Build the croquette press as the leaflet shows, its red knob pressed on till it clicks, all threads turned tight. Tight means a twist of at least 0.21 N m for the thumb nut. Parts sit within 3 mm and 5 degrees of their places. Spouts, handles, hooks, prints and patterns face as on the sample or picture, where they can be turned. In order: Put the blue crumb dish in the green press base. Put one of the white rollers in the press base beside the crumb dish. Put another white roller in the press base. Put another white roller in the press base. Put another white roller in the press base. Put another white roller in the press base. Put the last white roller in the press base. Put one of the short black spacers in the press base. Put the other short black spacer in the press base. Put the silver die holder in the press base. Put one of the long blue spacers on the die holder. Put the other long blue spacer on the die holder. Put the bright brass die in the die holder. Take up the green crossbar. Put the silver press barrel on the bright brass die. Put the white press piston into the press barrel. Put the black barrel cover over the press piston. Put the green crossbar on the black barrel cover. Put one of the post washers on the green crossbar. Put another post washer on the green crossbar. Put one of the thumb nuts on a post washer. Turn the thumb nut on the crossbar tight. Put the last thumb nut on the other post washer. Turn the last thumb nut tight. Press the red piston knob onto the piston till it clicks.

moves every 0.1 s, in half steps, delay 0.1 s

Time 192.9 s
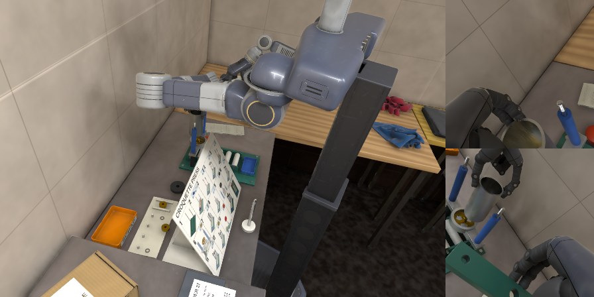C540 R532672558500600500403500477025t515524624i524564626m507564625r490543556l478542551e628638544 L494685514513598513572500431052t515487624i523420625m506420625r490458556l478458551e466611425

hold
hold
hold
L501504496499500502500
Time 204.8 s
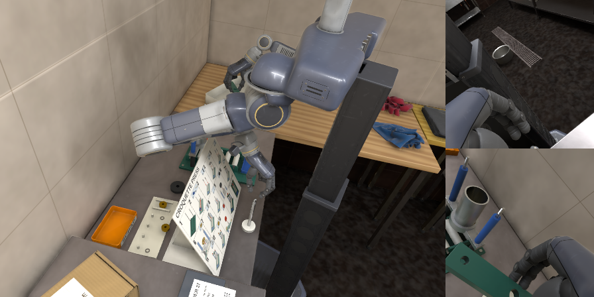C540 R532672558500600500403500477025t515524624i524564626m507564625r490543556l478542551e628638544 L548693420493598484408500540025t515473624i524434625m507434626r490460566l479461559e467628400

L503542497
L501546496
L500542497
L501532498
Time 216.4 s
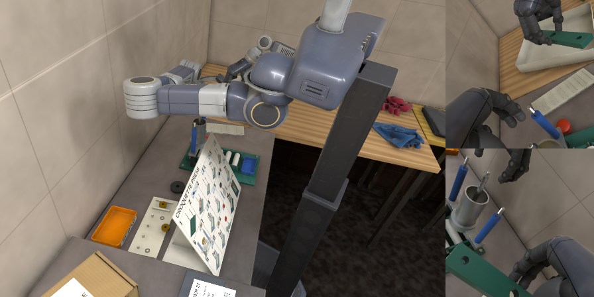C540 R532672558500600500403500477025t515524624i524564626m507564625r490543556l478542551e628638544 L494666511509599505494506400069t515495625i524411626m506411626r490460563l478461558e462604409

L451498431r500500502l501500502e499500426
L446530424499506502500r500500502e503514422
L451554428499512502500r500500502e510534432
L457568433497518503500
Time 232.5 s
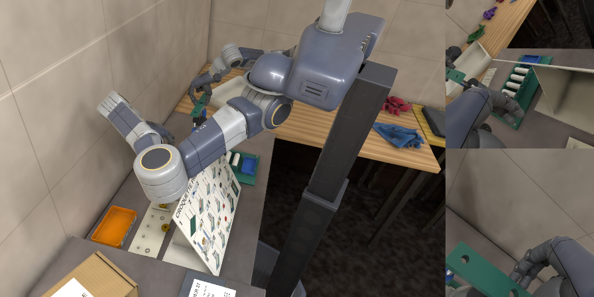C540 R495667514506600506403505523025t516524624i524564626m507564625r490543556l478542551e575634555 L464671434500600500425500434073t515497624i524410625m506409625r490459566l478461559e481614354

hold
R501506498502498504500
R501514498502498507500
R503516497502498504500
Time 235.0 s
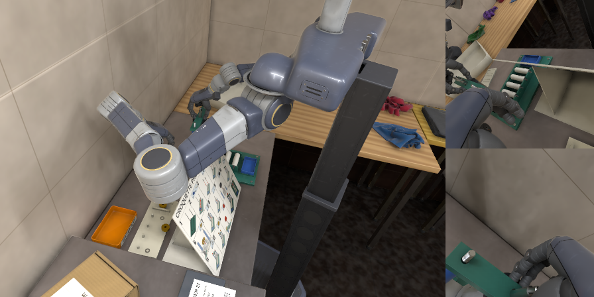C540 R495684514504600507402503522025t515524624i523564626m507564625r490543556l478542551e582642552 L464671434500600500425500434073t515497624i524410625m506409625r490459566l478461559e481614354

hold
Lt500502500i499497500m500506499
Lt499506500i496492500m499526490
Lt500511499i494488499m499540472
Lt500512498i493489498m500536458
Lt500509499i497493499m500517466
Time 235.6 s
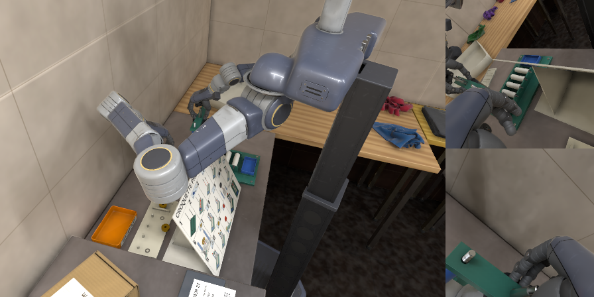C540 R495684514504600507402503522025t515524624i523564626m507564625r490543556l478542551e582642552 L464671434500600500425500434068t515507624i518397624m505451596r490459566l478461559e481614354

Li497497499m500506483
Lm501501492
Lm501501495
hold
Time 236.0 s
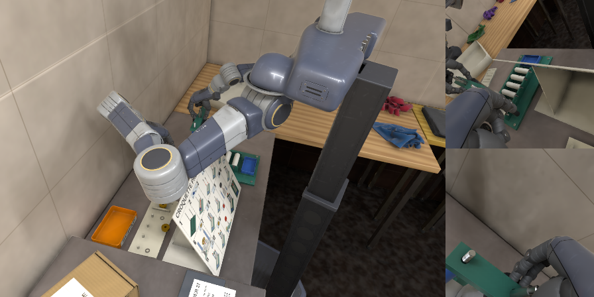C540 R495684514504600507402503522025t515524624i523564626m507564625r490543556l478542551e582642552 L464671434500600500425500434072t515512623i515395624m506456577r490459566l478461559e481614354

hold
hold
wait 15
Rt500510498i500497499m500494498 L514482486t500488502i500514502
Rt500501500i500499500m500499500 L524474468t500484500i500518497
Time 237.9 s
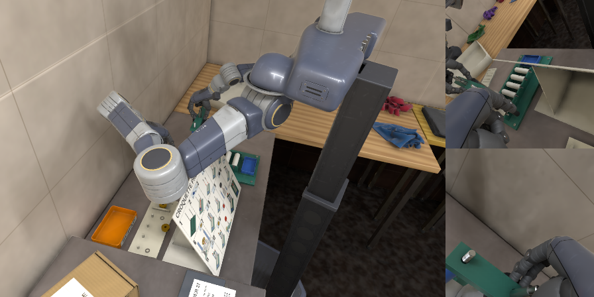C540 R495684514504600507402503522025t515524624i524564626m507564625r490543556l478542551e582642552 L465670433500600500425500434067t515509624i515399624m506456575r490459566l478461559e482613353

R503498500t500499500i500501500m500501500 L529506456498506499500t500486498i500515495
R503494500t500498500i500503500m500503500 L530550452495514496500t500490493i500513484e519514487
R503476500t500497500i500504500m500504500 L520578464492518494500t501489485i501512486e502520504
R502452501t500494500i500509500m500508500r500499502l500499501 L507590480491518495500t501490486i501510491e486528523
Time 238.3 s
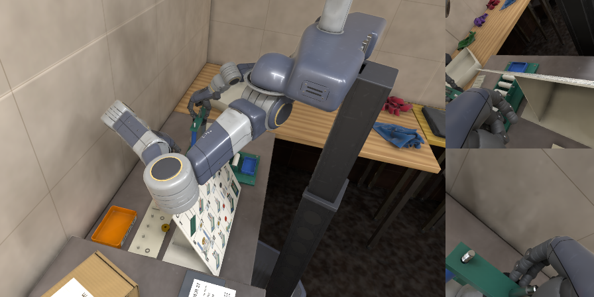C540 R495680514504600507403503522033t515520625i524568626m507568625r490543556l478542551e581641552 L471681423503600496419500442033t516487613i516424609m506456575r490459566l478461559e486616349

R503432505500496500500t500496500i500509500m500508500r500498504l500498504 L502596491493520496500t501489490i501510498e482540534
R508420509499492502500i500506499r500497505l501497504 L499596494493520496500t501489496i501505500e479540540
R522414524499488502500r500499506l501499505 L498594499493518496500t501491498i501505499e473534548
R535414539497484500500t500501500 L495594503493518496500t500501499i501504499m500500499
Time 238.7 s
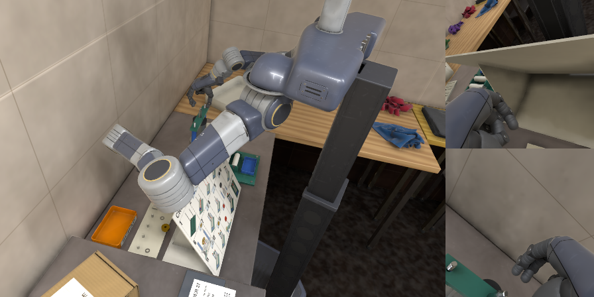C540 R497665517503600506401502517043t515517625i524576625m507575625r490540561l479539555e581634557 L470700421505599491412500453018t517476607i517431608m506456575r490459566l478461559e482624358

R543420552497482500500r500500504l500500503 L494594508491518498500t499503500i500502500
R548426558496482502500 L494594508491518498500t499500500
R551430561496482502500r500500502l500500502e574466515 L496594507491518498500t500497500e482540574
R551430561497482500500 L499592504493518499500t501497500e485536574
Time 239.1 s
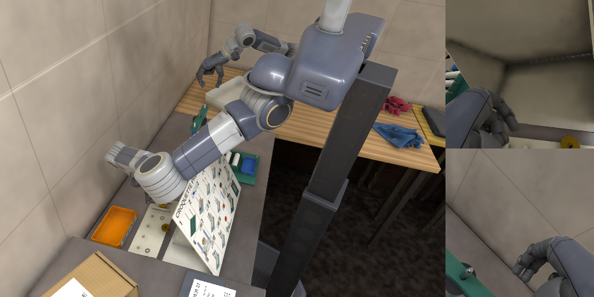C540 R506648529501600504400501503042t515518625i524576625m507575625r490540565l478539558e596626561 L468721423507598483406501466017t516477606i517433608m506456574r490459566l478461559e477634373

R552430559497484500500 L499578502494512501500t501498499i501503499r500500499e494534563
R552432559497484500500 L501560498497506500500t501498500i500499500r500501500e500528547
R555436559497482500500 L501532498i500499500e502516525
R558442562497482500500 Lr500500501
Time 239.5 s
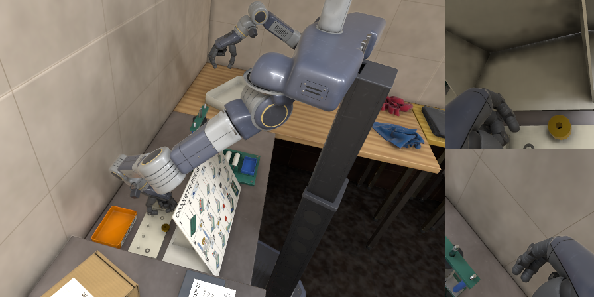C540 R518634542500600503401501490042t515518625i524576625m507575625r490541566l478539559e609620561 L468735423506598480404500472015t517474606i517433608m506456574r490460566l478461559e477640383

R563458565496482499500 L501498498
R564478567496482499500 L503498500500500500500
R552508554497488500500
R533532535500494500500
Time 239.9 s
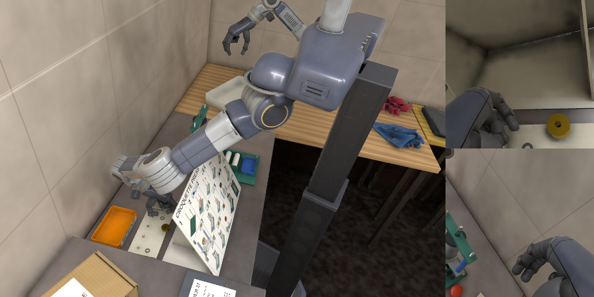C540 R530629556500600500402500478042t515518625i524576625m507575625r490541566l478539559e618622558 L468735423506598480404500472015t518474606i517432608m506456574r490460566l478461559e477640383

R517526517
R506508502
hold
hold
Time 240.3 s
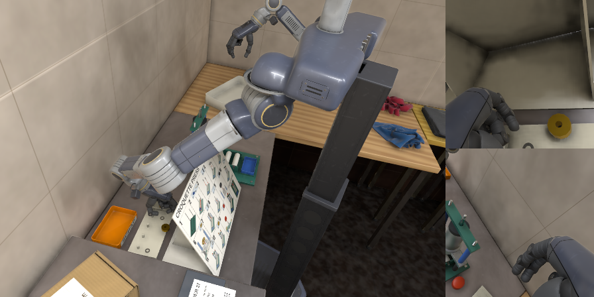C540 R532632558500600500403500477042t515518625i524576625m507575625r490541566l478539559e619625556 L468735423506598480404500472015t518474606i517432608m506456574r490460566l478461560e477640383

hold
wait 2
R501498496
hold
hold
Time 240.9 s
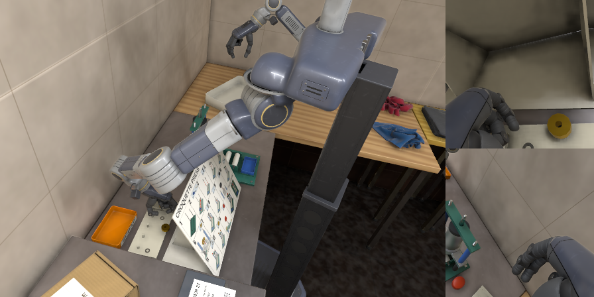C540 R532632558500600500403500477042t515518625i524576625m507575625r490541566l478539559e619625556 L468735423506598480404500472015t518474606i517432608m506456574r490460566l478461560e477640383

hold
L501516498
L501530498
L503530500
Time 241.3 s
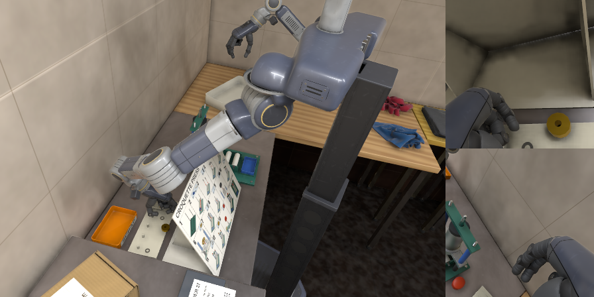C540 R532632558500600500403500477042t515518625i524576625m507575625r490541566l478539559e619625556 L468737423506598480404500472015t518474606i517432608m506456574r490460566l478461560e478642385

L501522498
L501512498
hold
hold
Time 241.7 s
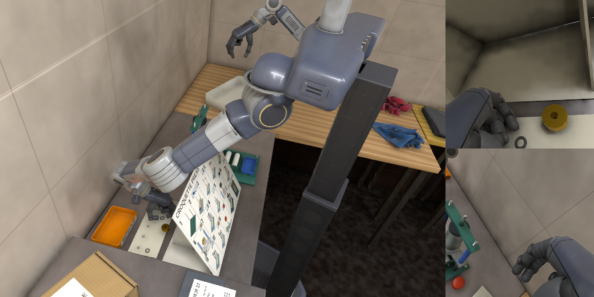C540 R532632558500600500403500477042t515518625i524576625m507575625r490541566l478539559e619625556 L468741423506598480404500472014t518474606i517432608m506456574r490460566l478461560e478643387

Lt499501500
L501502498i500504500
Li500505500
hold
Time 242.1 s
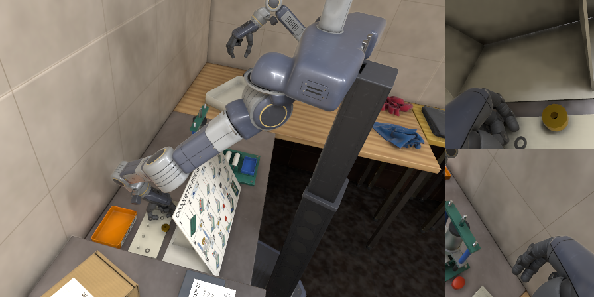C540 R532632558500600500403500477042t515518625i524576625m507575625r490541566l478539559e619625556 L468741423506598480404500472013t518474605i518436607m506456574r490460566l478461560e478643387

Li500504501
Li500504501
Li500505501
Li501505500
Li501505500
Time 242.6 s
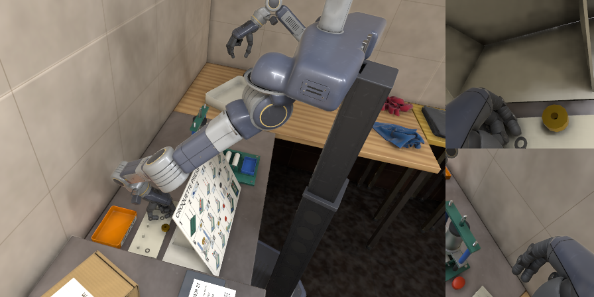C540 R532632558500600500403500477042t515518625i524576625m507575625r490541566l478539559e619625556 L468741423506598480404500472011t518475606i518441608m506456574r490460566l478461560e478643387

Li501505500
Li500505500
Li499500500
Lt500498500i500500499r500500499
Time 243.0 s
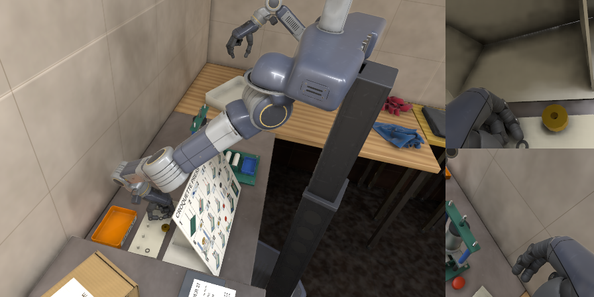C540 R532632558500600500403500477042t515518625i524576625m507575625r490541566l478539559e619625556 L468741423506598480404500472008t517474606i519447608m506456574r490460566l478461560e478643387

Lt500495499i501502498m500500497r500500497l501500497
Lt500494499i501504498
Lt500496499m500500497r500500497
Lt500496499i501507497m500500497r500500497l501500498
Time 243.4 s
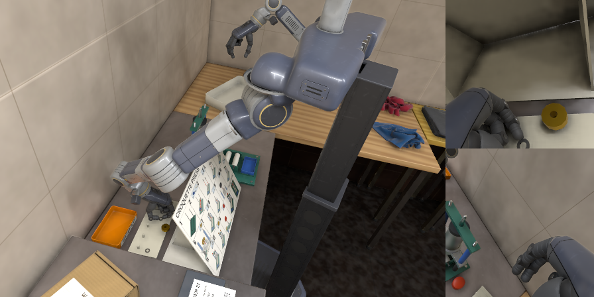C540 R532632558500600500403500477042t515518625i524576625m507575625r490541566l478539559e619625556 L468741423506598480404500472005t518471606i519445608m506456571r490460564l479461557e478643387

Lm500500497r500500497l501500498
Lm500500497r500500497l500500498
Lm500500497r500500497l500500498
L504500501
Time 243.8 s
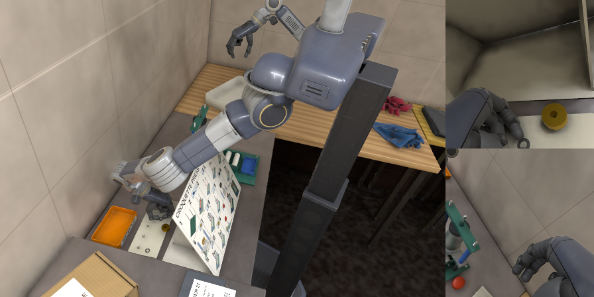C540 R532632558500600500403500477042t515518625i524576625m507575625r490541566l478539559e619625556 L468741423506598480404500471005t518470607i519445608m507456567r490460560l479461554e478643387

Lm500500497r500499498l500499498
L504498498
L504494498
L501486498t499498498m500499498r500499498l500499499
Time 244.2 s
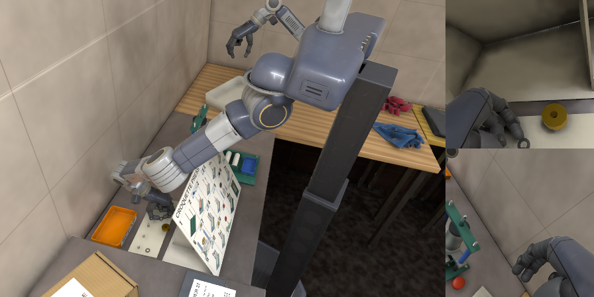C540 R532632558500600500403500477042t515518625i524576625m507575625r490541566l478539559e619625556 L468741423506598480404500472005t518470607i519445609m507456564r490459558l479460552e478643387

L501480498t499500498i500505497m500499499
L501478498t499501498i500504497m500500501r499498500l500499500
L501478498m500500503r499499502l500500501
L500486497l501501502
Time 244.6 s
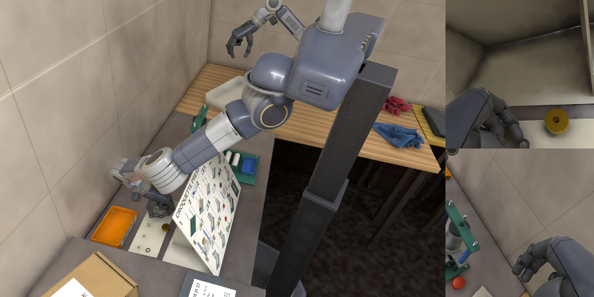C540 R532632558500600500403500477042t515518625i524576625m507575625r490541566l478539559e619625556 L468737423506598480404500472006t518472606i519446608m507456564r490458557l478459552e478641384

Lm500500502
hold
hold
L505468509500498500500e491482489
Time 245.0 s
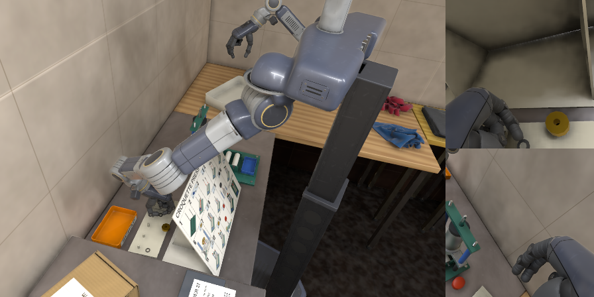C540 R532632558500600500403500477042t515518625i524576625m507575625r490541566l478539559e619625556 L468735423506598480404500472006t517472606i519446607m507456566r490458559l479460553e478641383

L510438522500494500500e486468476
L515424538500482500500e489470473
L519422555500470500500t500498499e494476476
L520422566500464500500
